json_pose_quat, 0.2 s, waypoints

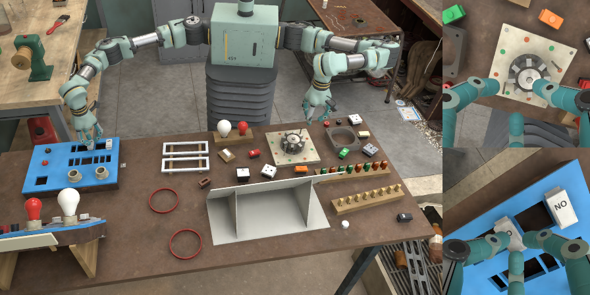R 497 -576 891, 0 0 -100, 72 70 0, 16, tips 0 -16 146, 15 8 146, -13 7 146. L 390 291 1002, 0 0 -100, 89 -45 0, 42, tips 0 29 147, 25 -14 146, -25 -14 147. Base. Camera 1418 45 1903, -68 -7 -73, -11 99 1
{"right": {"position": [0.497, -0.576, 0.891], "rotation": [0.001, 0.390, 0.921, -0.001], "gripper": 0.016, "thumb": [0.000, -0.016, 0.146], "index": [0.015, 0.008, 0.146], "middle": [-0.013, 0.007, 0.146]}, "left": {"position": [0.390, 0.291, 1.002], "rotation": [0.000, 0.851, 0.526, 0.002], "gripper": 0.042, "thumb": [0.000, 0.029, 0.147], "index": [0.025, -0.014, 0.146], "middle": [-0.025, -0.014, 0.147]}, "base": [0.000, 0.000, 0.000]}

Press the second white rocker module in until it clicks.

{"right": {"position": [0.498, -0.575, 0.874], "rotation": [0.001, 0.391, 0.920, -0.001], "thumb": [0.000, -0.015, 0.147], "index": [0.014, 0.008, 0.146], "middle": [-0.014, 0.008, 0.146]}, "left": {"index": [0.026, -0.014, 0.147], "middle": [-0.026, -0.014, 0.147]}, "base": [0.000, 0.000, -0.001]}
